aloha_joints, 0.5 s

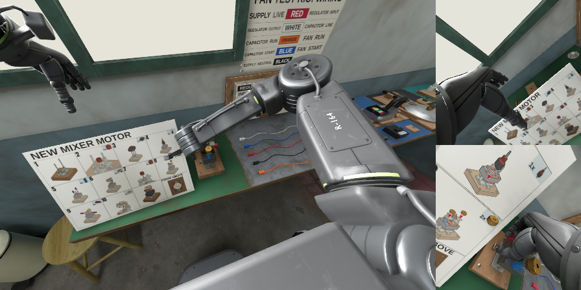R joints 104 21 -119 112 54 -72 103, 502 -41 925, 0 -9 -100, 100 -3 0, 15, tips 13 20 104, 14 59 105, 6 37 62, -8 33 55, -18 33 50. L joints 150 44 -124 109 101 -69 58, 500 179 1218, 0 0 -100, -100 0 0, 81, tips 13 10 103, 18 -89 104, 3 -90 105, -11 -90 102, -24 -88 86. Torso joints 717. Base. Camera 129 -22 1385, 63 -20 -75, -31 -95 0
[2.619, 0.767, -2.163, 1.897, 1.758, -1.200, 1.009, 1.00, 0.013, 0.010, 0.103, 0.018, -0.089, 0.104, 0.003, -0.090, 0.105, -0.011, -0.090, 0.102, -0.024, -0.088, 0.086, 1.816, 0.360, -2.086, 1.962, 0.941, -1.254, 1.804, 0.19, 0.013, 0.020, 0.104, 0.014, 0.059, 0.105, 0.006, 0.037, 0.062, -0.008, 0.033, 0.055, -0.018, 0.033, 0.050, 0.717, 0.000, 0.000, 0.000]

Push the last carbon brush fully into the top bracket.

[2.620, 0.754, -2.158, 1.894, 1.763, -1.203, 1.016, 1.00, 0.013, 0.010, 0.103, 0.018, -0.089, 0.104, 0.003, -0.090, 0.105, -0.011, -0.090, 0.102, -0.024, -0.088, 0.086, 1.930, 0.203, -2.220, 1.909, 1.083, -1.321, 1.758, 0.19, 0.013, 0.020, 0.104, 0.012, 0.058, 0.105, 0.006, 0.037, 0.062, -0.008, 0.034, 0.055, -0.018, 0.033, 0.050, 0.716, 0.000, 0.000, 0.001]
